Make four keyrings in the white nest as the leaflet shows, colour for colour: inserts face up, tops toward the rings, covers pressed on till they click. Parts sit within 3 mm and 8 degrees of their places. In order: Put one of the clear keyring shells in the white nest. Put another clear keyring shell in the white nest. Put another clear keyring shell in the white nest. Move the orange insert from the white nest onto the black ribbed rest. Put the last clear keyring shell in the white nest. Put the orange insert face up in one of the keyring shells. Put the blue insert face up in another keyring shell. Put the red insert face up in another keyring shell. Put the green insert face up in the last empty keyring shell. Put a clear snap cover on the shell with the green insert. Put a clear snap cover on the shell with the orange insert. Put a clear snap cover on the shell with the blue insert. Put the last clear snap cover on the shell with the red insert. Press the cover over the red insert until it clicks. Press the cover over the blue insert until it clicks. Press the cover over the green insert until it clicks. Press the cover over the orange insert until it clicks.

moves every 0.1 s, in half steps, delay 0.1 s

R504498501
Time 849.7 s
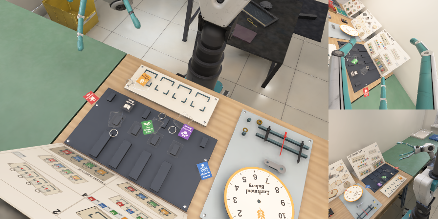C560 R465597363521520404404486476175t500404700i583548700m417548700e459656481

Rt500506500i495497500m505497500
Rt500512500i490494500m510494500
Rt500512500i490494500m510494500
Rt500511500i491495500m509495500
Rt500511500i490495500m510495500
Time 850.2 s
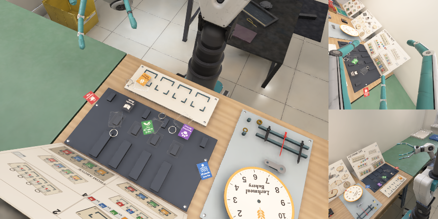C560 R465597363521520404404487476154t500417700i572542700m428542700e460656481

Rt500511500i491495500m509495500
Rt500511500i491495500m509495500
Rt500511500i491494500m509494500
Rt500511500i491494500m509494500
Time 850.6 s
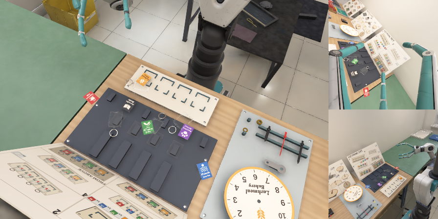C560 R465597363521520404404487476127t500431700i561535700m439535700e460656481

Rt500511500i490494500m510494500
Rt500511500i490495500m510495500
Rt500511500i490495500m510495500
Rt500512500i490494500m510494500
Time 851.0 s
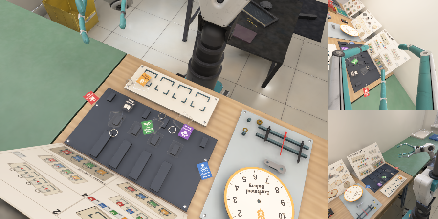C560 R465597363521520404404487476097t500446700i548528700m452528700e460656481

Rt500512500i490494500m510494500
Rt500512500i490494500m510494500
Rt500512500i490494500m510494500
Rt500505500i489494500m511494500
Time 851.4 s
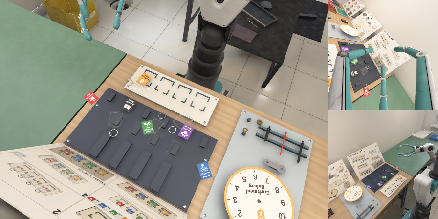C560 R465597363521520404404487476068t500462700i536521700m464521700e460656481

Rt500506500i495497500m505497500
Ri496497500m504497500
Rt500509498i492496498m508496498
Rt500501499i498499499m502499499
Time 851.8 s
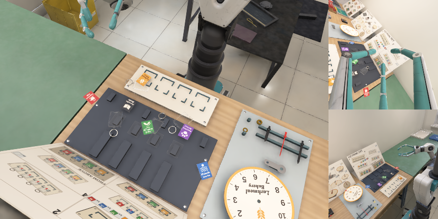C560 R465597363521520404404487476050t500470700i528516700m472516700e460656481

hold
Rt500496501i503502501m497502501
hold
hold
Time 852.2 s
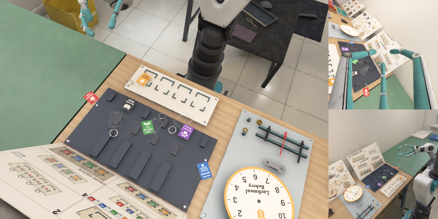C560 R465597363521520404404487476049t500469699i526516700m474516700e460656481

hold
hold
R504496499
R506494500
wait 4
R504498499
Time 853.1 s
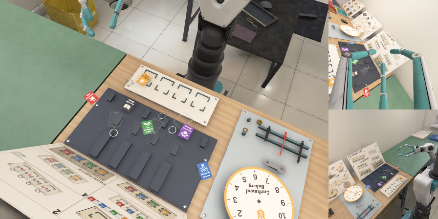C560 R466597363521520404404487476049t500469699i526516700m474516700e459655481

R508496495501498498500
R514496490500498494500e498502487
R521494482502496490500e493504478
R530494477504494484500e490506469
R538492471505492481500e483504460
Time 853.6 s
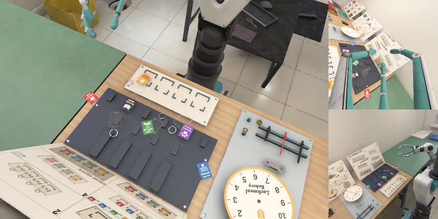C560 R468596361523520405404490474049t500469699i526516700m474516700e457656478

R544492465506490479500e479502452
R552490461509488476500e474502444
R562490458510488472500e472496437
R569488455513486471500e467494431
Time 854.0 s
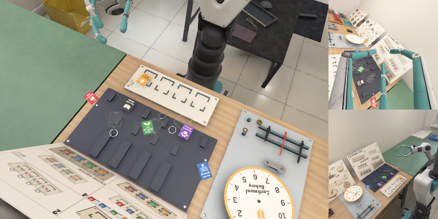C560 R475595355531520407405504469049t500469699i526516700m474516700e453655469

R578490454517486470500e463490425
R585490454519486471500e461482420
R590492456523486470500e458476415
R596496458527486472500e457470412
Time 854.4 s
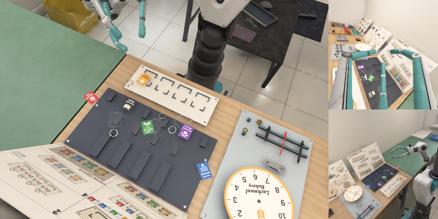C560 R488594348542522412410523463049t500469699i526516700m474516700e446653455

R599500461531486473500e456462410
R602506464535488474500e455454412
R603512469538492477500e456446414
R599520472541496481500e456438416
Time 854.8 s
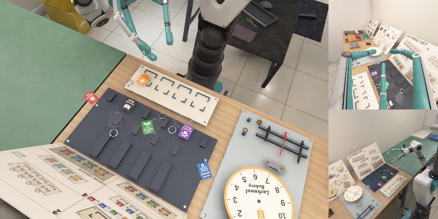C560 R505595342552530420418544463049t500469699i526516700m474516700e438645439

R594526476542500483500e457430419
R585536482543504486500e459424426
R576542485544508490500e459416430
R565550490544514495500e462410435
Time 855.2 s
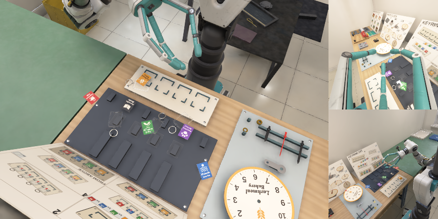C560 R520601338555543429423559476049t500469699i526516700m474516700e431633424

R552556491544520497500e466404441
R539562493542524500500e468402448
R524566494542528502500e471400456
R508566495537532505500e475398463
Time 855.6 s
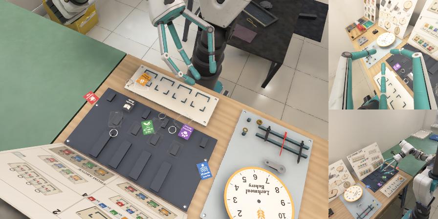C560 R528612337549559435423564500049t500469699i526516700m474516700e426617414

R495566496534536506500e477400470
R481564495530540506500e480402478
R470560494527542508500e481404482
R462554495523542508500e488408487
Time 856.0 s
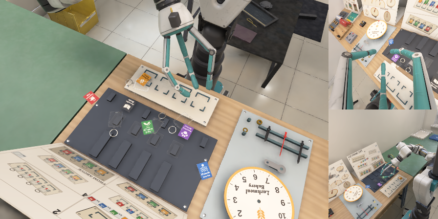C560 R526624336534572439424559528049t500469699i526516700m474516700e423600408

R455548495518542509500e488412493
R448542496514540507500e491420501
R446538496512538509500e493426502
R446532497510536508500e494434504
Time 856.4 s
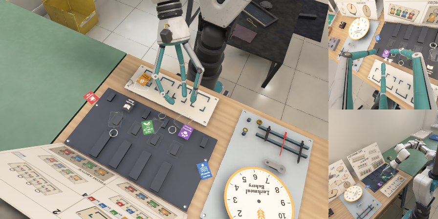C560 R517633335517579441431552550049t500469699i526516700m474516700e422586406

R450524497506532506500e497440508
R454518498504530506500e497448508
R460514498502526505500e497458508
R466512500502520505500e497466509
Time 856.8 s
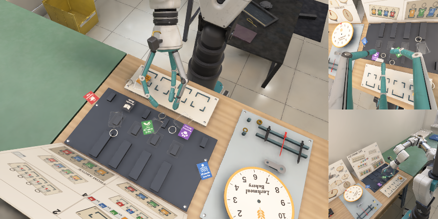C560 R507638335503581442440548564049t500469699i526516700m474516700e422577407

R475508499501516504500e497476508
R485502501501510503500e497484508
hold
hold
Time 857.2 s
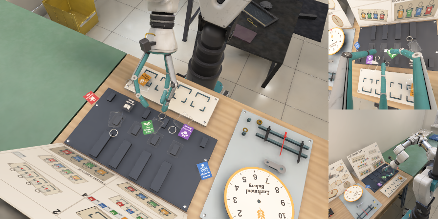C560 R502639335497582443445547570049t500469699i526516700m474516700e422574407

R502498501
hold
hold
R504488499501498503500
R506480500501492504500
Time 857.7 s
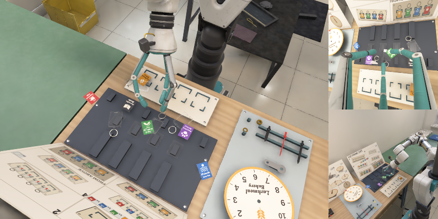C560 R502639335496582443445546570049t500469699i526516700m474516700e422573407

R513474500504480512500
R518476502507468517500
R525484501512454526500
R532492501514442531500
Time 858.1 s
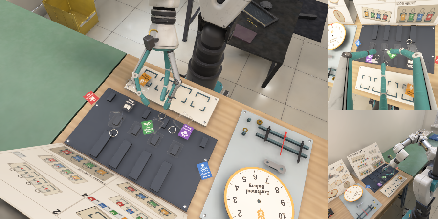C560 R504635335498584445431539562049t500469699i526516700m474516700e423570405

R536502500518430534500e514476479
R539510499519422535500
R539516497522418533500
R541522498525416532500
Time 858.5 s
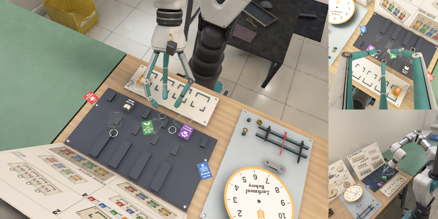C560 R510637335502589455406517530049t500469699i526516700m474516700e427566400

R539526497524414528500
R539528497525414524500
R539532499527414520500
R539534497528414516500
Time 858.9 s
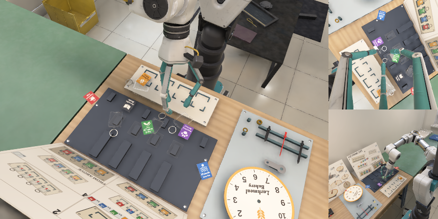C560 R516642336506595470401501483049t500469699i526516700m474516700e431567392

R536536496528416512500e528526457
R534536495527420508500e528528459
R529534496525430502500
R527532497520442499500
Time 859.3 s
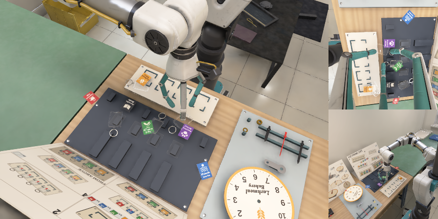C560 R522649336510599490419502441049t500469699i526516700m474516700e436571385

R520528499515458499500
R515522501511470498500
R509514499506482500500
R506510500503490499500
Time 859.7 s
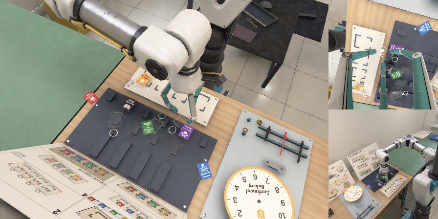C560 R524653337512599500433508426049t500469699i526516700m474516700e439575381

hold
hold
hold
R504506501500506500500
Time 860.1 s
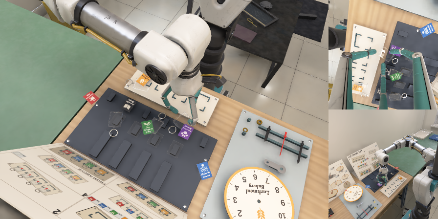C560 R524654337513599500434509425049t500469699i526516700m474516700e439576381

R506512502500512500500
R506514502500514500500
R506510502500512500500
R505514504502508501500
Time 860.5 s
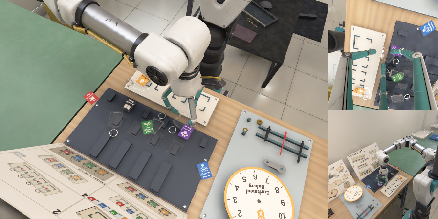C560 R525656337513599500430509429049t500469699i526516700m474516700e439577381

R503520503
R504522501500502500500
R503518499
R504512501
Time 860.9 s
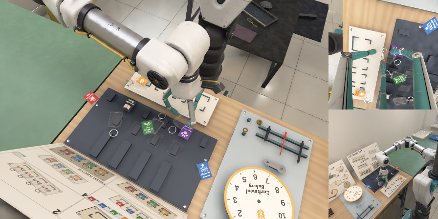C560 R525659337513599500428509431049t500469699i526516700m474516700e439579381

hold
hold
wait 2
Rt500505500i496497500m504497500
hold
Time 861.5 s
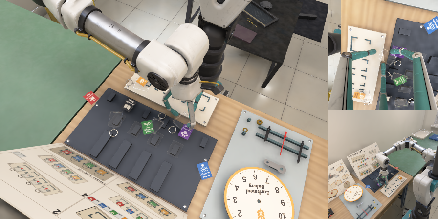C560 R525660337513599500428509431049t500469699i526516700m474516700e439580381

Rt500505500i496497500m504497500
Rt500501500i498499500m502499500
Rt500504499i493497498m507497498
Rt500505498i491496497m509496497
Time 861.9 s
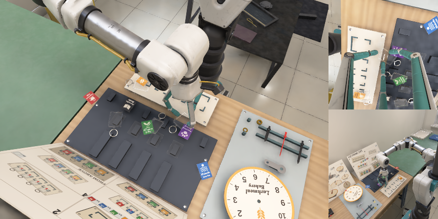C560 R525660337513599500428509431040t500475699i524513700m476513700e439580381

Rt500507498i490495497m510495497
Rt500504499i491496498m509496498
hold
hold
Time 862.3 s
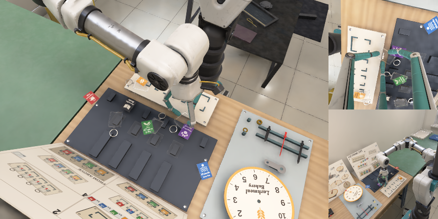C560 R525660337513599500428509431032t500482697i522510699m478510699e439579381

hold
hold
hold
hold
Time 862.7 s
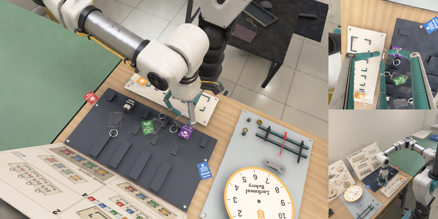C560 R525660337513599500428509431031t500482697i522509699m478510699e439579381

hold
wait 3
R503498499
R502494501
R502486501
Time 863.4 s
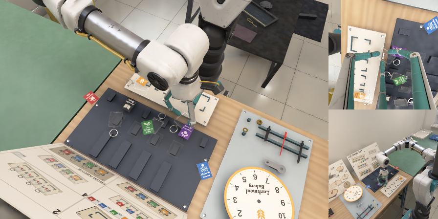C560 R525660337513599500428509431031t500482697i522509699m478509699e439579381

R502478501
R502468501
R500462500
R500460500
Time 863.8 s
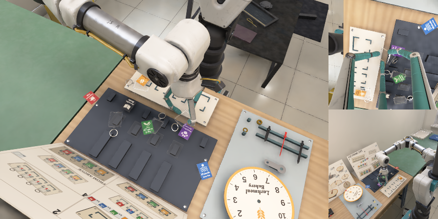C560 R525656337513599499428509431031t500482697i522509699m478509699e439577381

R500464500
R502472501
hold
R502492501
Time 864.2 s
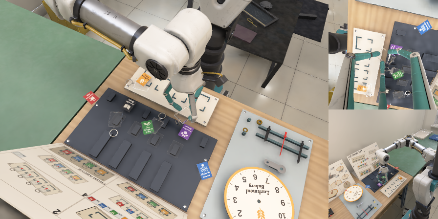C560 R525651337513599499428509431031t500482697i522509699m478509699e439575381

hold
hold
R508494503504494501500
R513490505506488500500
R523488508510476502500
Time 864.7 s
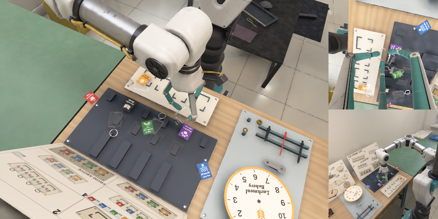C560 R525651337513599501429509430031t500482697i522509699m478509699e440575380

R531490513515466501500
R539496521518458502500e540502461
R544502526519458500500
R539508529515466499500
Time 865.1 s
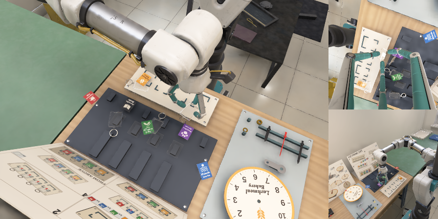C560 R530650340511599511444515419031t500482697i522509699m478509699e446575375

R532512530511478500500
R525518532
R523524536
R523526538
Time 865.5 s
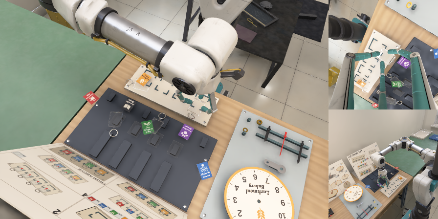C560 R534652346509598518454521413031t500482697i522509699m478509699e449577372

R521526537
R519522535
R519518530
R516512527
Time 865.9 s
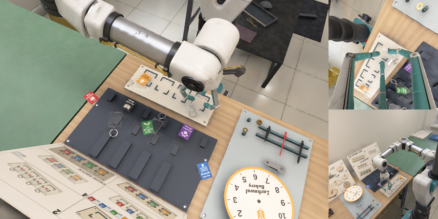C560 R538656351509598518454521413031t500482697i522509699m478509699e449580371

R513508522
R510504514
R507502509
hold
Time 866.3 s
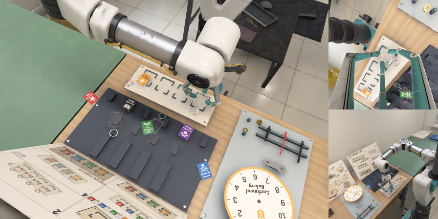C560 R539658355509598518454521413031t500482697i522509699m478509699e449580371

hold
hold
hold
R502500501503498499500
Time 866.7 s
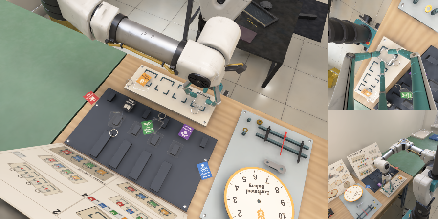C560 R539658355509598518454521413031t500482697i522509699m478509699e449581371

R504504501503498497500
R502506501506498496500
R501506503508500495500
R502504501510500495500
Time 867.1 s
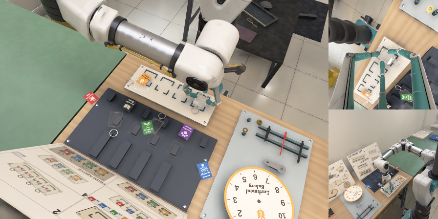C560 R540659355511597521456524414031t500482697i522509699m478509699e449583371

R504504499510500495500
R504504499
R503502503
R500500500
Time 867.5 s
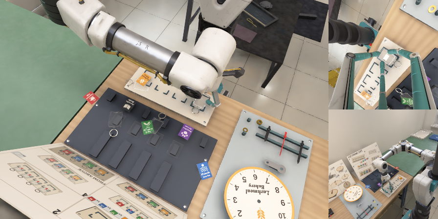C560 R540660356513596526456529415031t500482697i522509699m478509699e449585372

R499498496
R498498493
R497498490497500503500
R498500493494500504500
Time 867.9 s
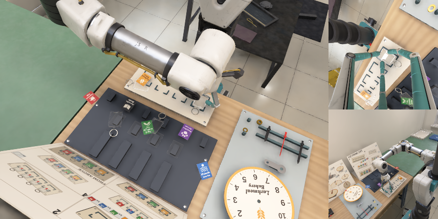C560 R539660355513596526456529415031t500482697i522509699m478509699e449585372

R501500496492500505500
R506502502490500505500
R504502506490500505500
R505502508492500504500
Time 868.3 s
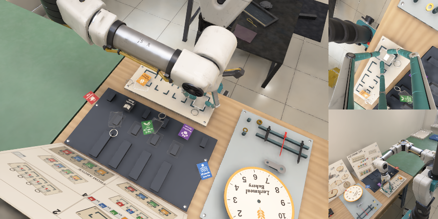C560 R539660354511597521456523413031t500482697i522508699m478508699e449583371

R505500508
hold
hold
hold
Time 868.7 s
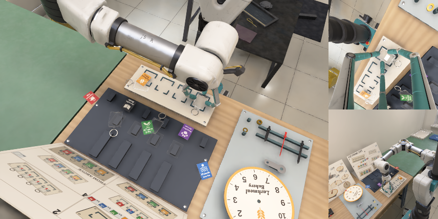C560 R539660355510598519455521413031t500482697i522509699m478509699e449582371

hold
Rt500494502i503502500m497502500
hold
Rt500494502
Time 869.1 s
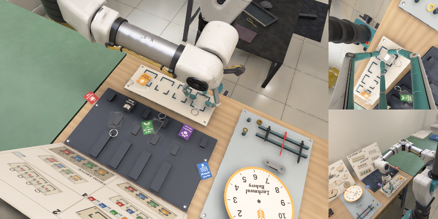C560 R539660355510598519455521413037t500477699i523510699m477511699e449582371

Rt500496500i504502500m496501500
Rt500496500i504503500m496503500
Rt500496500i502503501m498503501
Rt500496500
